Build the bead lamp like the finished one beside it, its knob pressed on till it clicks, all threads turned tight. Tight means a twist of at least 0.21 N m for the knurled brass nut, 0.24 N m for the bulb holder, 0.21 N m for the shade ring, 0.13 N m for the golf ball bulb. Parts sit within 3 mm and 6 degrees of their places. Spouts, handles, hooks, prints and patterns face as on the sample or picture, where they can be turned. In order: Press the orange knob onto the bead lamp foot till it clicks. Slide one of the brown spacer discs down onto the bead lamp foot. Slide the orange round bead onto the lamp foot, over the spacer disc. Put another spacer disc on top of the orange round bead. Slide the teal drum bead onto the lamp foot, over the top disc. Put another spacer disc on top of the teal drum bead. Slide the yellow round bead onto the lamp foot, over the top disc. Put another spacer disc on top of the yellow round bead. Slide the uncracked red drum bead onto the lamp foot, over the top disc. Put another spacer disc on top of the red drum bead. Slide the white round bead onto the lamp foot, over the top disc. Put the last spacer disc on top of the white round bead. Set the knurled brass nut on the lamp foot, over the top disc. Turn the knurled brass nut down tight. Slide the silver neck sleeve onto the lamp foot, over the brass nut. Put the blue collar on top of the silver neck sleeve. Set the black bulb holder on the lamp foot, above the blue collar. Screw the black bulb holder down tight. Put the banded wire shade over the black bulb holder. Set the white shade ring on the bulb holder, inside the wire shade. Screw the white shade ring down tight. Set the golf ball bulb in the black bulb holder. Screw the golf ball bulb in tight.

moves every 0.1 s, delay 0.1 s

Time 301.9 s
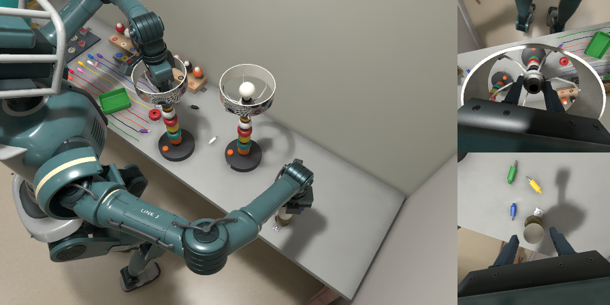C558 R538741350501600500600499499064e485664299 L450685416501600500453500588041e409641478

L501500500501508500500
L501500500501514500500e501500499
L501500500500521500500
L501500500500524500500
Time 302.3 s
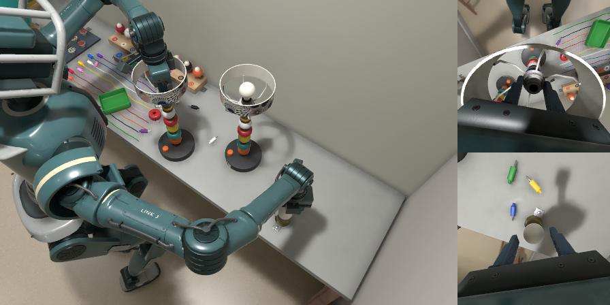C558 R538741350501600500600499499064e485664299 L450685416500600500470500595041e410642478

L501500500500523500500
L501500500500518500500
L501500500500512500500
L501500500500509499500
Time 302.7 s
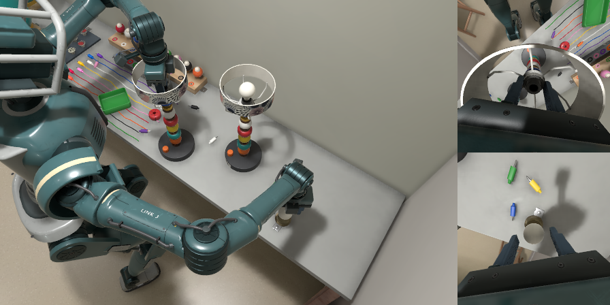C558 R538741350501600500600499499064e485664299 L450685416500600500499500600041e411644479

L501500499500508499500
L501500499500508500500
L501500499500509500500
L501500499500514500500
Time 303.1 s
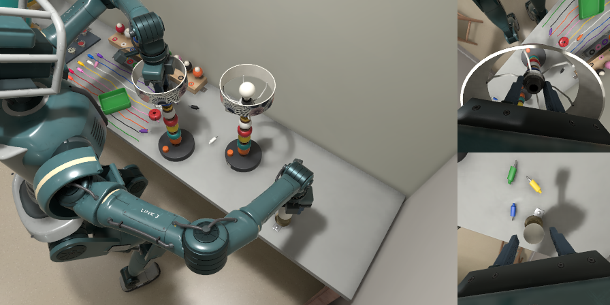C558 R538741350501600500600499499064e485664299 L450685416500600500512500599041e412645479

L501500499500520500500
L501500499500520500500e501501500
L501500499500516499500
L501500499500509499500
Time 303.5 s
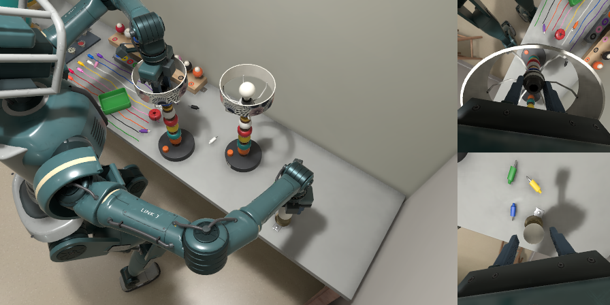C558 R538741350501600500600499499064e485664299 L450685416500600500536500593041e412647479

hold
hold
L501500499500500500510
hold
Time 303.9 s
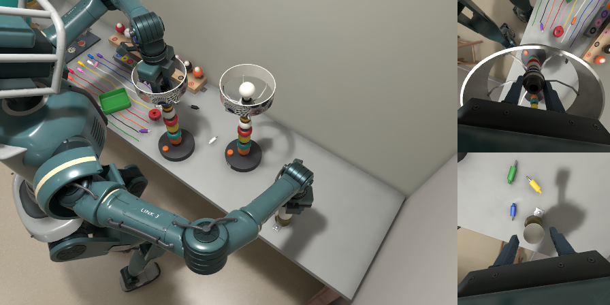C558 R538741350501600500600499499064e485664299 L450685416500600500542500591041e412647479

hold
hold
L499500500500498500500
L500500500500488500500
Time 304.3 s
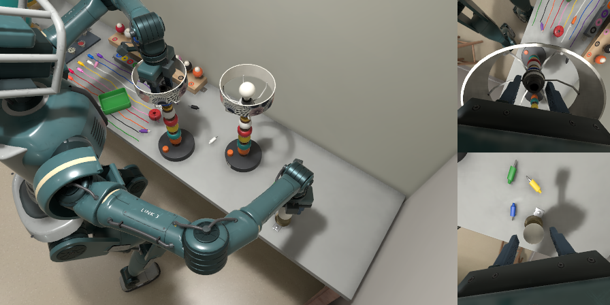C558 R538741350501600500600499499064e485664299 L451685416500600500541500591051e412647479

L500500500500476500500
L500499500500464500500
L499499500500456500500
L500500501500452500500
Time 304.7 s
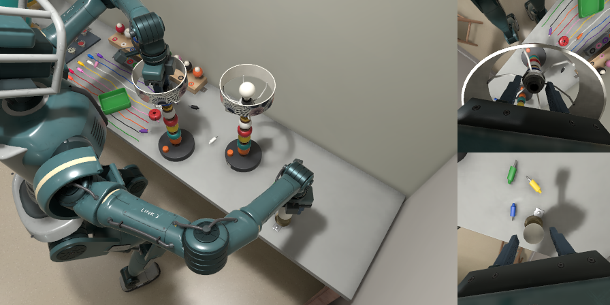C558 R538741350501600500600499499064e485664299 L450685416500600500503500600051e412645479

L500500501500452500500e493486499
L500500500500451500500
L500499500500451499500
L500500500500451500500
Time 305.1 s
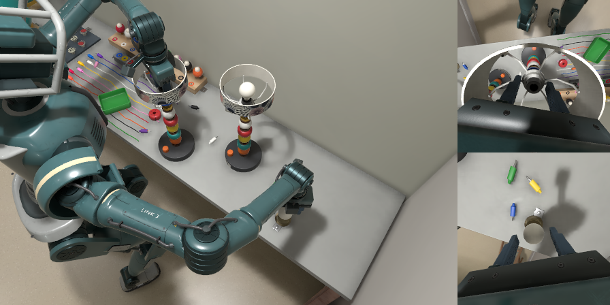C558 R538741350501600500600499499064e485664299 L450685416500600500438500578051e409640478

L500500501500453500500e493486497
L500500500500460500500
L499499500500468500500
L500500500499481500500
